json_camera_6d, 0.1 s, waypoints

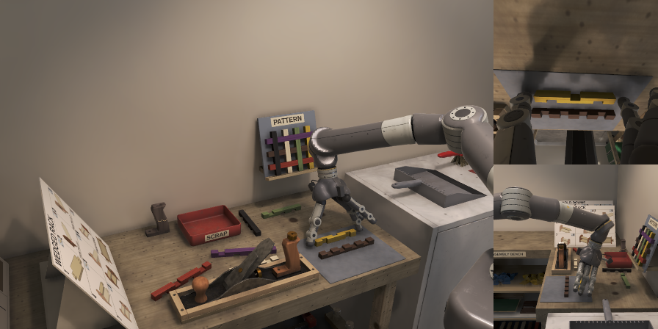R 275 210 1413, 15 98 12, 90 -19 40, 152, tips 0 -93 176, 30 125 157, 0 90 178, -30 124 157. Base. Camera 793, 1 -91 -41
{"arm": {"position": [0.275, 0.210, 1.413], "rotation": [-0.414, -0.048, 0.909, 0.898, -0.189, 0.398], "gripper": 0.152, "thumb": [0.000, -0.093, 0.176], "index": [0.030, 0.125, 0.157], "middle": [0.000, 0.090, 0.178], "ring": [-0.030, 0.124, 0.157]}, "base": [0.000, 0.000, 0.000]}

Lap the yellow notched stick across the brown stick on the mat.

{"arm": {"position": [0.277, 0.208, 1.410], "rotation": [-0.435, -0.367, 0.822, 0.900, -0.183, 0.395], "gripper": 0.152, "thumb": [0.000, -0.093, 0.176], "index": [0.030, 0.126, 0.156], "middle": [0.000, 0.089, 0.179], "ring": [-0.030, 0.125, 0.157]}, "base": [0.000, 0.000, 0.001]}
